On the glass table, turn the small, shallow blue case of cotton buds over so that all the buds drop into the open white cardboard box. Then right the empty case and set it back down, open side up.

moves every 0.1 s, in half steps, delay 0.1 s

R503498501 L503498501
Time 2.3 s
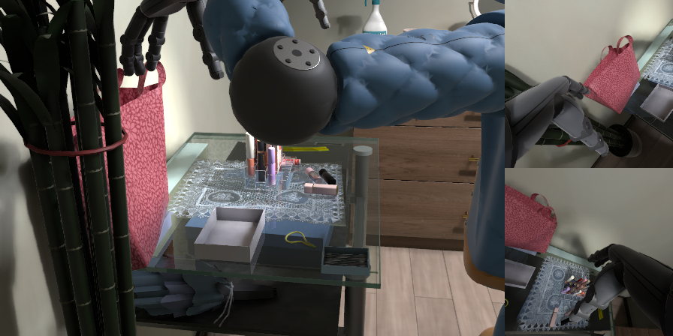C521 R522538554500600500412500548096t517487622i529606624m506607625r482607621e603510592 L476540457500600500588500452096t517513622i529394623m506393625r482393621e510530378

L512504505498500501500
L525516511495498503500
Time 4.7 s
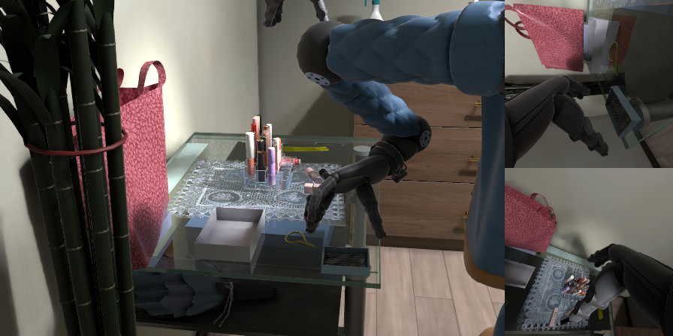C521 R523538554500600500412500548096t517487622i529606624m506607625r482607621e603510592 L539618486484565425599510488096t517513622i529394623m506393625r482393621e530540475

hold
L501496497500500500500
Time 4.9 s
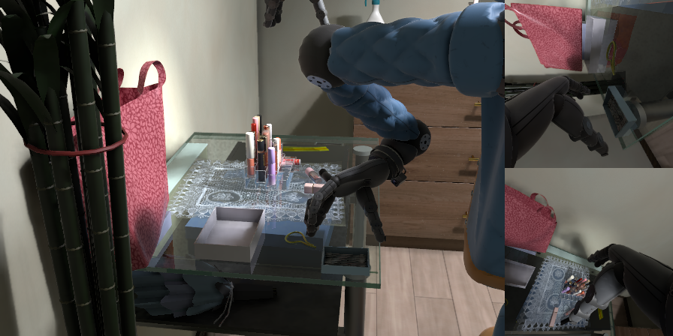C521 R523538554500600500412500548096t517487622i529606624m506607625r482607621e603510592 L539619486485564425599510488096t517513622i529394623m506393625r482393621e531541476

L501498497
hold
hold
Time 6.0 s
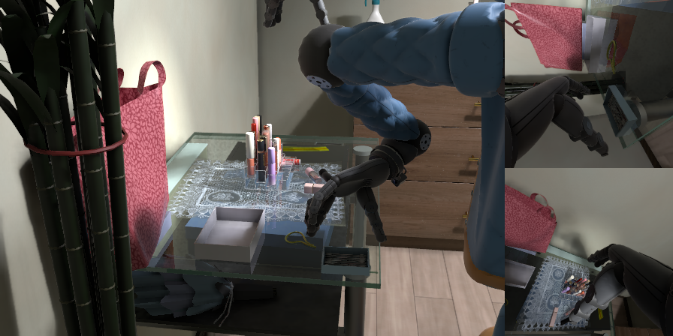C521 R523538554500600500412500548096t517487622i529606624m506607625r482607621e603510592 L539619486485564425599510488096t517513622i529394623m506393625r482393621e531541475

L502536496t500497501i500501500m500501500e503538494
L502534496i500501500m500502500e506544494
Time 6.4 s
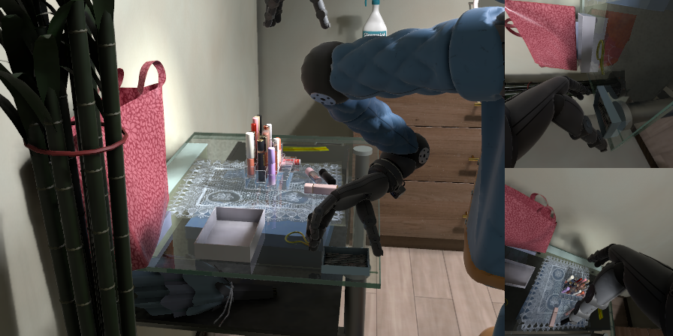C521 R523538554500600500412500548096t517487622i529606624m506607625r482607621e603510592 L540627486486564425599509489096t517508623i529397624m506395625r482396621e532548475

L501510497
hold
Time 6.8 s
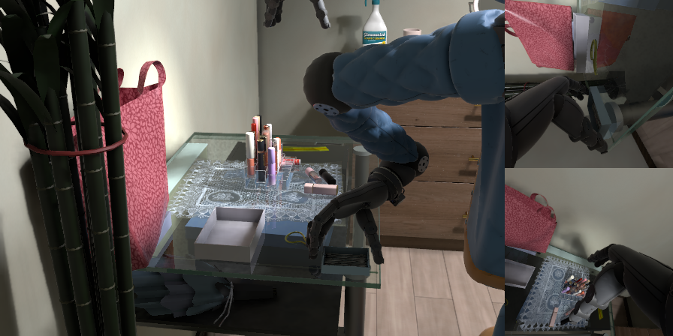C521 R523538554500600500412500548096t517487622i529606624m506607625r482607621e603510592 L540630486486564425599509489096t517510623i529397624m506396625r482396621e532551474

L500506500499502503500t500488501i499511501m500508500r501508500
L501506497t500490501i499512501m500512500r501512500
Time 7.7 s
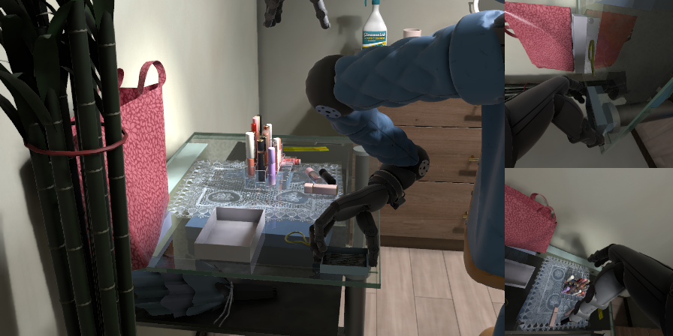C521 R523538554500600500412500548096t517487622i529606624m506607625r482607621e603510592 L540631486485564425599510488076t516499624i528406625m506408625r484411621e533552474

Lm500502500
Li499509501
hold
L502496499
L500484500
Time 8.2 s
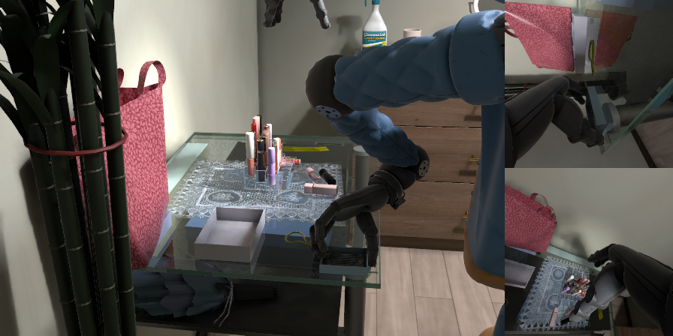C521 R523538554500600500412500548096t517487622i529606624m506607625r482607621e603510592 L539631486484564425599510488074t516499624i528406625m506410625r484413621e533552474

L497468499502500499500
L490452503502502499500e484456500
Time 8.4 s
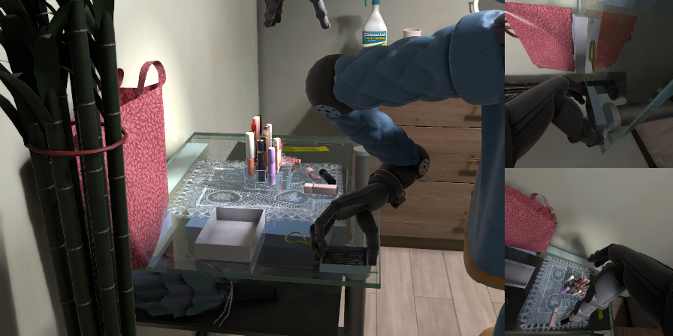C521 R523538554500600500412500548096t517487622i529606624m506607625r482607621e603510592 L539630486484564425599510488074t516499624i528406625m506410625r484413621e533551475

L480440509503502498500
L462436522513504495500e462448478
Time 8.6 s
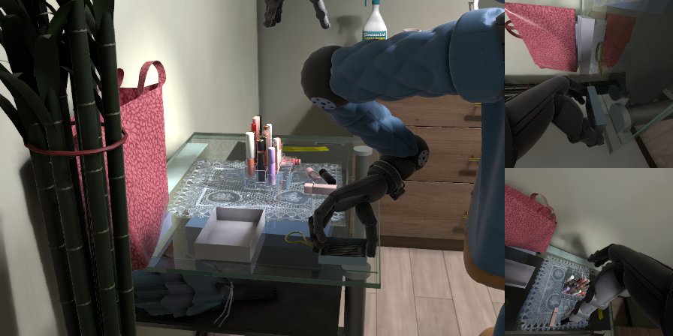C521 R523538554500600500412500548096t517487622i529606624m506607625r482607621e603510592 L538625487484565425599510488074t516499624i528406625m506410625r484413621e531547474

L442442531522504494500e447460457
L425456539529504495500e445480444
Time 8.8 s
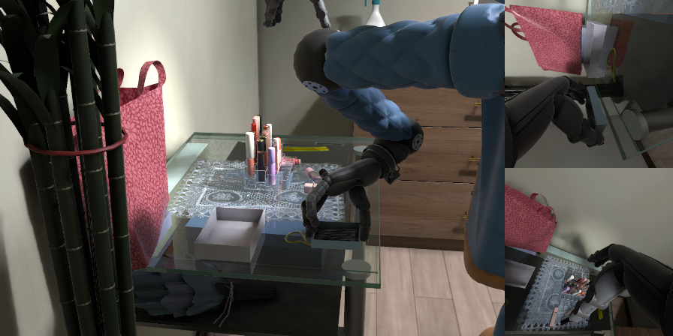C521 R523538554500600500412500548096t517487622i529606624m506607625r482607621e603510592 L536620488484567427599509487074t516499624i528406625m506410625r484413621e527541472

L417470544531504494500e447502436
L412482548529504495500e458508443
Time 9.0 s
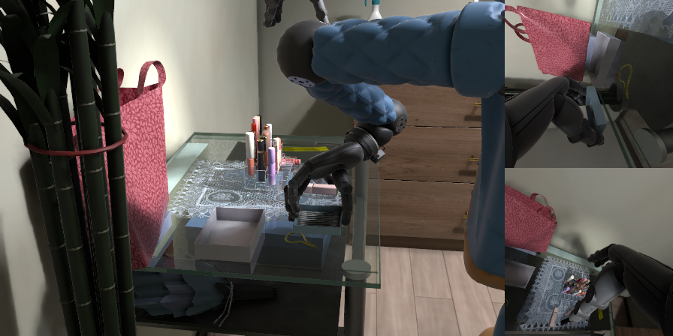C521 R523538554500600500412500548096t517487622i529606624m506607625r482607621e603510592 L526614494485576437599508486074t516499624i528406625m506410625r484413621e521538466

L412492548527504494500
L415498549523504496500
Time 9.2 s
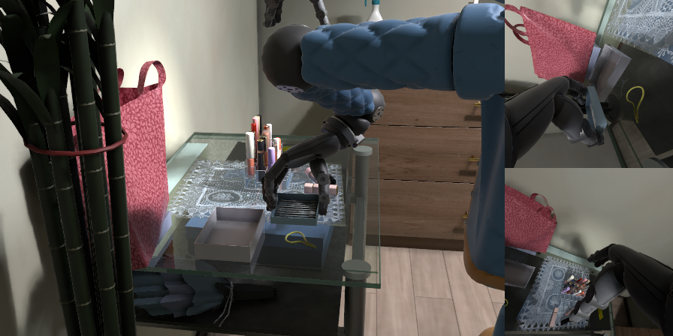C521 R522538554500600500412500548096t517487622i529606624m506607625r482607621e603510592 L516612500486583446599507486074t516499624i528406625m506410625r484413621e516539460

L417502548520502498500
L426504543512502497500
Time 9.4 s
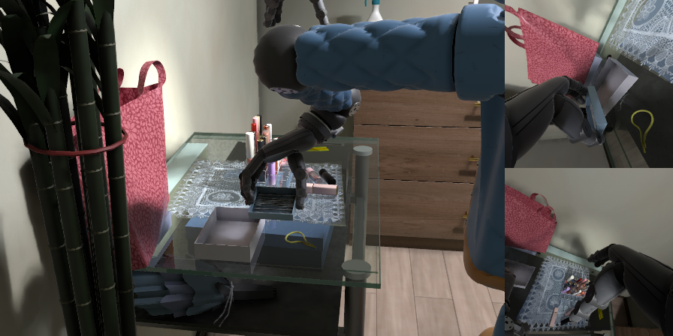C521 R522538554500600500412500548096t517487622i529606624m506607625r482607621e603510592 L507612506488588453599506485074t516499624i528406625m506410625r484413621e514538457

L438506536506502499500
L454504529504500500500
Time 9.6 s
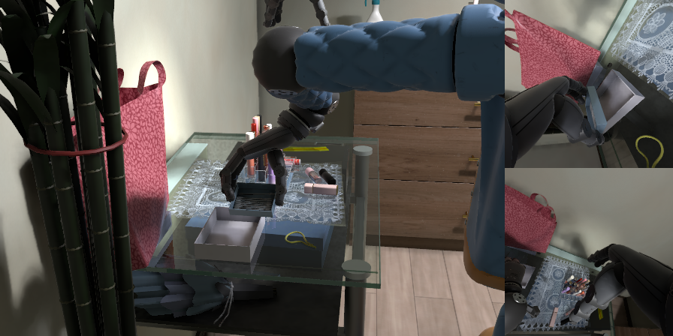C521 R523538554500600500412500548096t517487622i529606624m506607625r482607621e603510592 L498612511489590458599505485074t516499624i528406625m506410625r484413621e514539457

L468504521503500501500
L484502512
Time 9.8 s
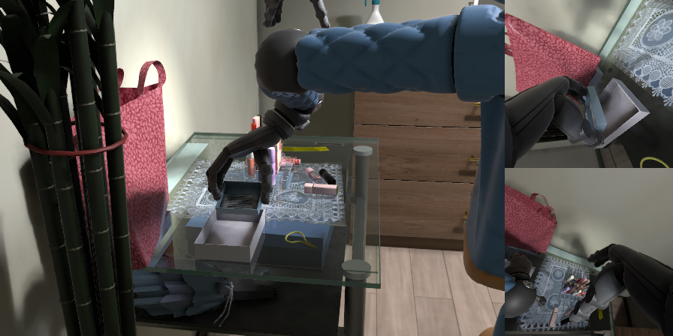C521 R522538554500600500412500548096t517487622i529606624m506607625r482607621e603510592 L493613515489590459599505485074t516499624i528406625m506410625r484413621e515540458

hold
L501498497
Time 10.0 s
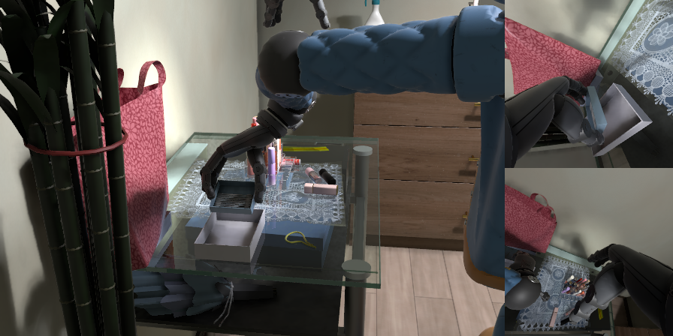C521 R523538554500600500412500548096t517487622i529606624m506607625r482607621e603510592 L490614517489591459599505485074t516499624i528406625m506410625r484413621e516540459

hold
Lt502490501m500495500r500495500
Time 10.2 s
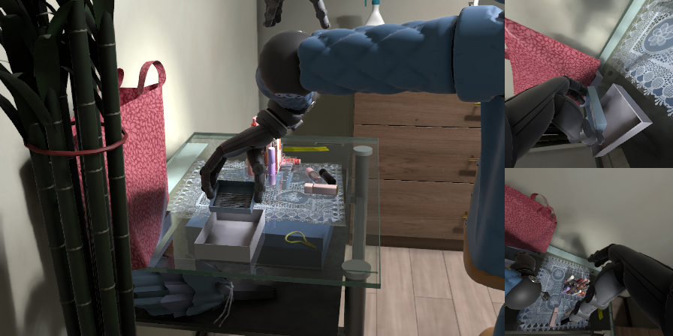C521 R523538554500600500412500548096t517487622i529606624m506607625r482607621e603510592 L490614517489591459599506485074t516499624i528406625m506410625r484413621e516540459

hold
Lm500495500r500495500
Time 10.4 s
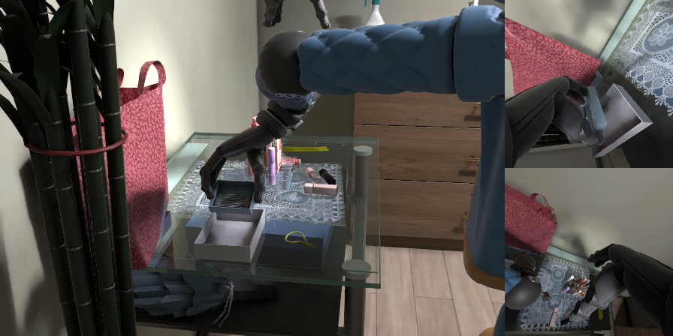C521 R523538554500600500412500548096t517487622i529606624m506607625r482607621e603510592 L490614517488591459599506485074t516499624i528406625m506410625r484413621e516540459

Lm500495500r500495500
Lm500495500r500495499
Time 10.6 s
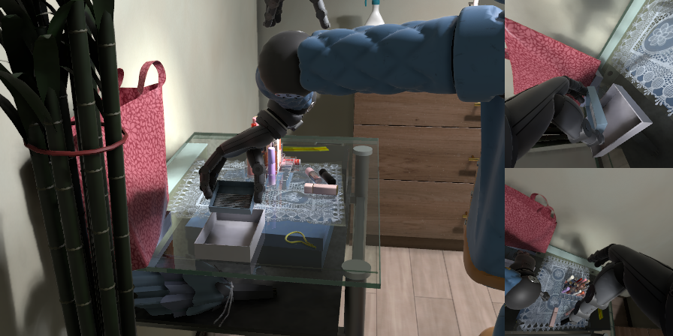C521 R523538554500600500412500548096t517487622i529606624m506607625r482607621e603510592 L490614517488591459599506485076t516499624i528406625m506406625r483408621e516540459

Lm500495500r500495499
Lm500495500r500495499
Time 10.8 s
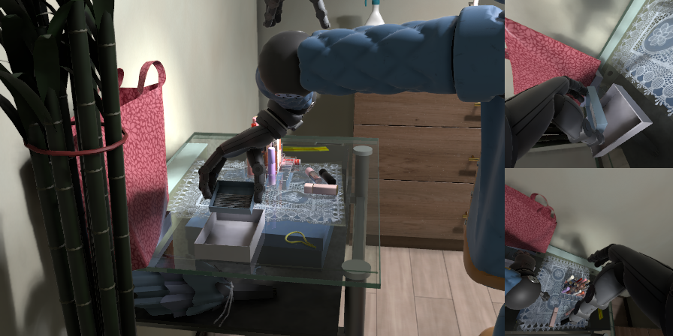C521 R523538554500600500412500548096t517487622i529606624m506607625r482607621e603510592 L490614517488591459599506485078t516499624i528406625m506403625r483405621e516540459

Lm500495499r500495499
Lm500495499r500495499
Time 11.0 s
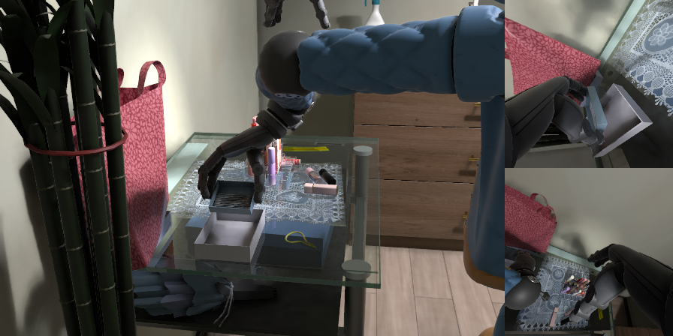C521 R523538554500600500412500548096t517487622i529606624m506607625r482607621e603510592 L490614517488591459599506485079t516499624i528406625m506400625r483402620e516540459

hold
hold
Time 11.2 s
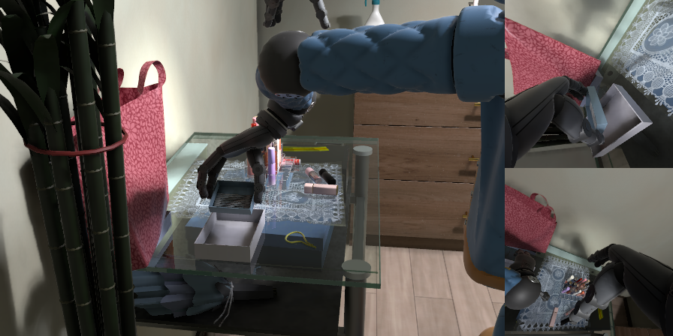C521 R523538554500600500412500548096t517487622i529606624m506607625r482607621e603510592 L490614517488591459599506485081t516499624i528406625m506397624r483400620e516540459

L501496497508500498500
L501496495516500495500
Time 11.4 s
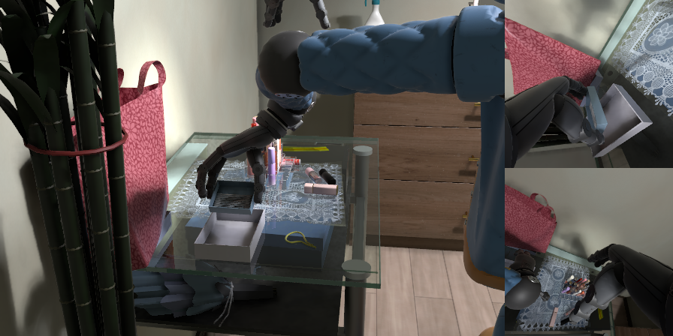C521 R523538554500600500412500548096t517487622i529606624m506607625r482607621e603510592 L490614517488591459599506485082t516499624i528406625m506395624r482397619e516540459

L499498491525500495500
L499498491531500494500
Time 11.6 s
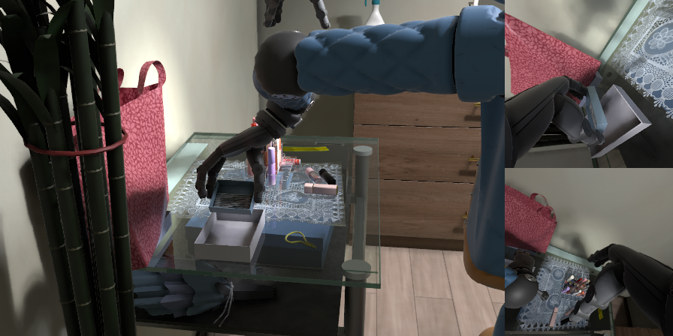C521 R523538554500600500412500548096t517487622i529606624m506607625r482607621e603510592 L490614517490593465599505485082t516499624i528406625m506395624r482397619e514540456

L499496491533500493500
L501498490534498492500
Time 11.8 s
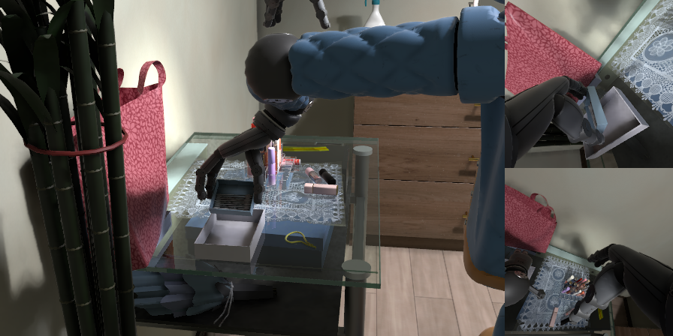C521 R523538554500600500412500548096t517487622i529606624m506607625r482607621e603510592 L490614516492597476599504485082t516499624i528406625m506395624r482397619e510540450

L501498490536498491500
L499500491536500491500e481508439
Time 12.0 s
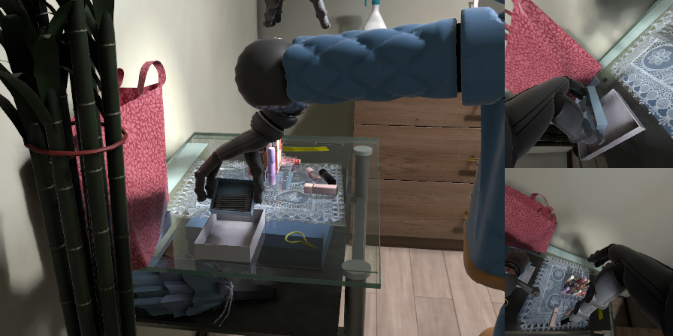C521 R523538554500600500412500548096t517487622i529606624m506607625r482607621e603510592 L490614516495599489599503486082t516499624i528406625m506395624r482397619e507541444

L500500493536500491500e484508440
L500500493536500491500
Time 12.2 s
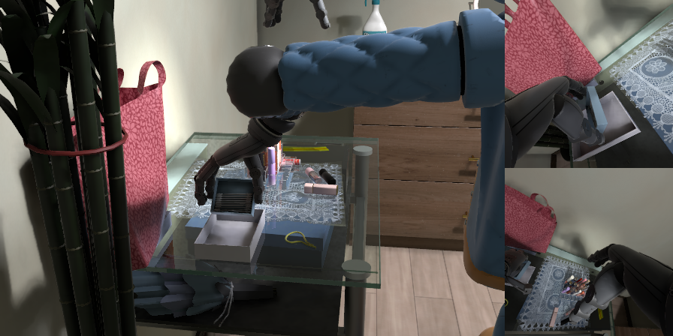C521 R523538554500600500412500548096t517487622i529606624m506607625r482607621e603510592 L490614516498600499599502487082t516499624i528406625m506395624r482397619e505541436

L499500491536500491500
L499500491536500491500
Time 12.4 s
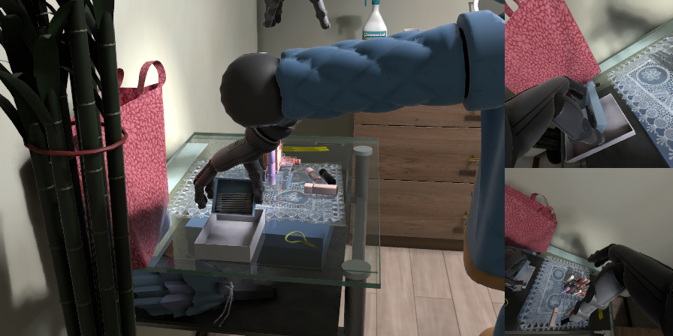C521 R523538554500600500412500548096t517487622i529606624m506607625r482607621e603510592 L490614516503599517599500487082t516499624i528406625m506395624r482397619e504543429

L500500493536500491500
L500502493536500491500
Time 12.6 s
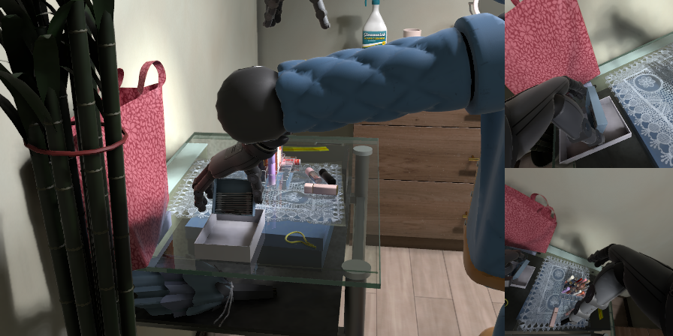C521 R522538554500600500412500548096t517487622i529606624m506607625r482607621e603510592 L490615515506595530599498487082t516499624i528406625m506395624r482397619e503546422

L500502493536500491500e507526448
L500502496536500491500
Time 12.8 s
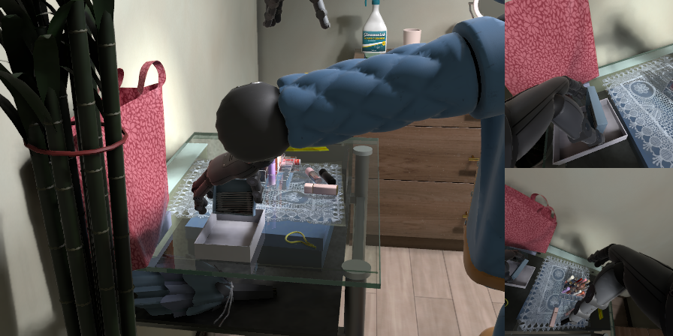C521 R522538554500600500412500548096t517487622i529606624m506607625r482607621e603510592 L490615515510590543599496486082t516499624i528406625m506395624r482397619e503549416

L500502496536500491500
L500502493536502491500
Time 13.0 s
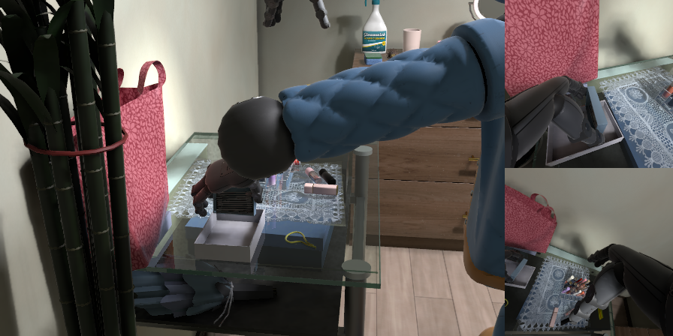C521 R522538554500600500412500548096t517487622i529606624m506607625r482607621e603510592 L490615515513582555599494485082t516499624i528406625m506395624r482397619e504552410

L501498495536502491500
L501498495536500491500
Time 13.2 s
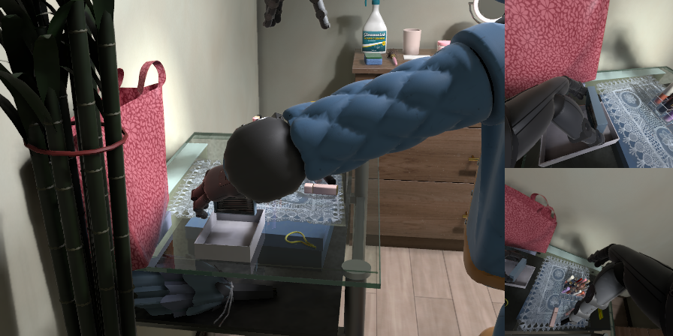C521 R522538554500600500412500548096t517487622i529606624m506607625r482607621e603510592 L490615515515576563599493484082t516499624i528406625m506395624r482397619e506557404

L500496496536500491500
L499496494536502491500
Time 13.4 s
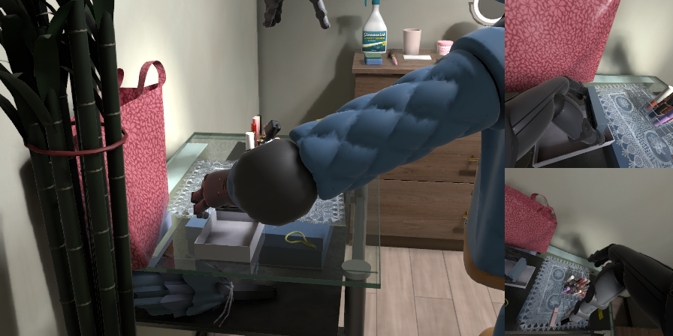C521 R522538554500600500412500548096t517487622i529606624m506607625r482607621e603510592 L490615515519563575598491482082t516499624i528406625m506395624r482397619e509562400

L500494493536504491500
L499494491536504491500
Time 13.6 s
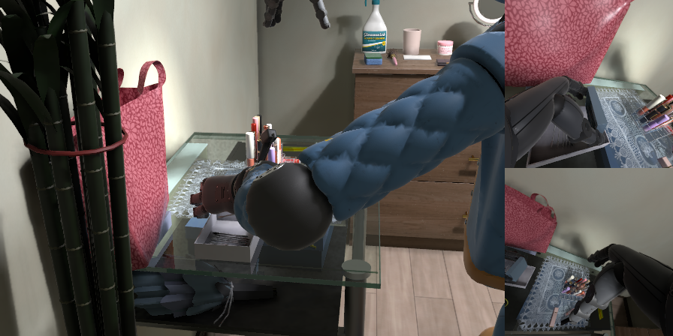C521 R522538554500600500412500548096t517487622i529606624m506607625r482607621e603510592 L490614515522551583597490480082t516499624i528406625m506395624r482397619e513567396

L498492492535504489500e555570482
L497492490535506489500
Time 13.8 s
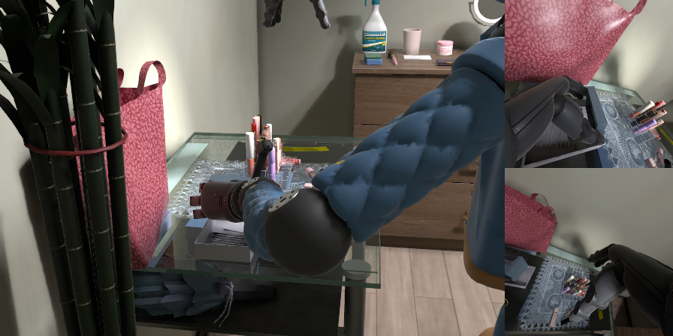C521 R522538554500600500412500548096t517487622i529606624m506607625r482607621e603510592 L490613514525538589597490477082t516499624i528406625m506395624r482397619e517574393

L497490490535506489500
L499490491535506489500
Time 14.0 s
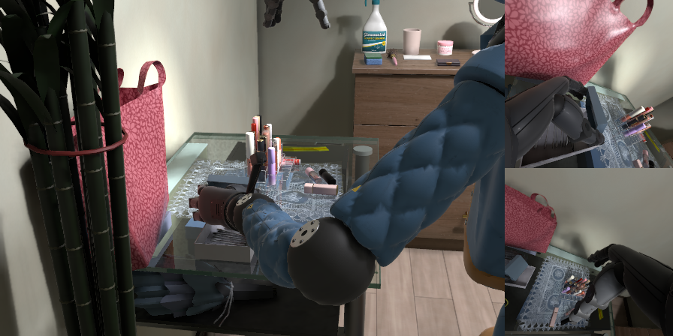C521 R522538554500600500412500548096t517487622i529606624m506607625r482607621e603510592 L489612513529525592596488473082t516499624i528406625m506395624r482397619e524581391

L500488493535508489500
L500486496534508487500
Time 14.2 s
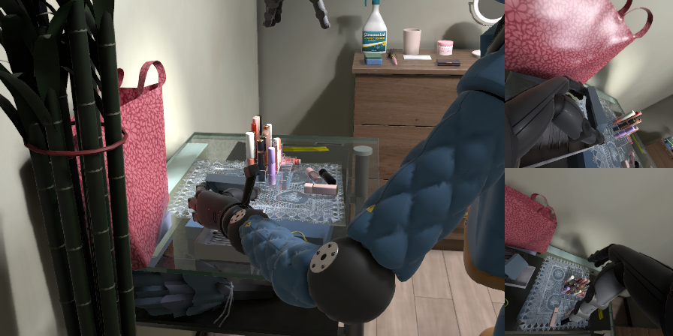C521 R522538554500600500412500548096t517487622i529606624m506607625r482607621e603510592 L489611512532515594595488470082t516499624i528406625m506395624r482397619e529587392

L499480498531508486500
L499478498528508488500
